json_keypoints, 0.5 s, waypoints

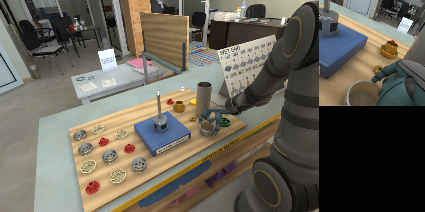R 372 -95 819, 0 42 -91, 100 1 0, 48, tips 13 -2 104, 13 81 105, 5 36 63. Base. Camera 7 295 1273, 74 -37 -56, -49 -87 -7
{"arm": {"points": [372.9, -145.8, 927.3, 338.4, -95.4, 818.5, 406.5, -94.7, 818.5], "thumb": [13.0, -2.2, 104.4], "index": [13.2, 80.7, 105.2], "middle": [4.9, 36.4, 62.6]}, "base": [0.0, 0.0, 0.000]}

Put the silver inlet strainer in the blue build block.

{"arm": {"points": [372.8, -144.9, 927.8, 351.5, -95.5, 818.5, 393.5, -95.1, 818.6], "thumb": [12.9, 15.6, 104.4], "index": [13.1, 63.2, 105.3], "middle": [4.9, 36.5, 57.9]}, "base": [0.0, 0.1, 0.000]}
